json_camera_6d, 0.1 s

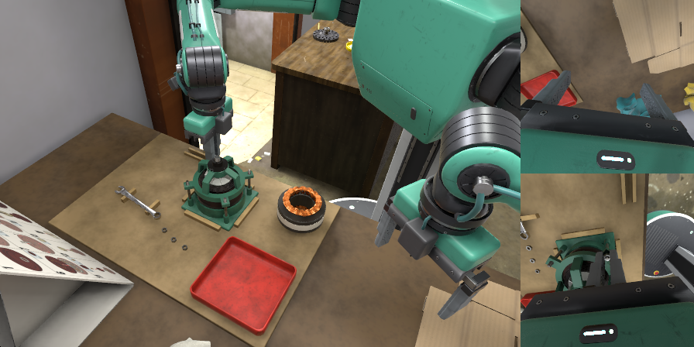R -105 -45 805, -2 71 70, 47 -61 64, 9. L 207 132 491, -2 72 70, 46 62 -63, 110. Base. Camera 1446, 2 -72 -69
{"right": {"position": [-0.105, -0.045, 0.805], "rotation": [-0.884, -0.341, 0.319, 0.467, -0.614, 0.637], "gripper": 0.009}, "left": {"position": [0.207, 0.132, 0.491], "rotation": [0.886, -0.310, 0.344, 0.463, 0.623, -0.631], "gripper": 0.110}, "base": [0.000, 0.000, 0.000]}

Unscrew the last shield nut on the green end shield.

{"right": {"position": [-0.104, -0.044, 0.804], "rotation": [-1.000, -0.007, -0.024, -0.012, -0.697, 0.717], "gripper": 0.008}, "left": {"position": [0.207, 0.132, 0.491], "rotation": [0.886, -0.309, 0.344, 0.463, 0.622, -0.632], "gripper": 0.110}, "base": [0.000, 0.000, 0.000]}
